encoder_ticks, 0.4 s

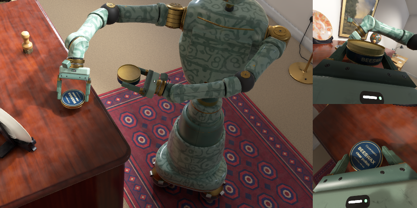R joints 114 60 -106 61 -92 68 146, 627 -500 48, 63 14 -76, 22 -98 0, 98. L joints 87 -15 -91 51 -137 -29 -122, 494 -319 105, 8 -97 22, -100 -9 -1, 91. Torso joints 439. Camera 1661 29 1280, -66 -12 -74, -27 96 8
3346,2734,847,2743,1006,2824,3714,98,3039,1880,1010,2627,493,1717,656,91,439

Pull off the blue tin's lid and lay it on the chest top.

3299,2743,856,2750,1019,2775,3723,88,3039,1880,1011,2629,493,1717,655,81,440
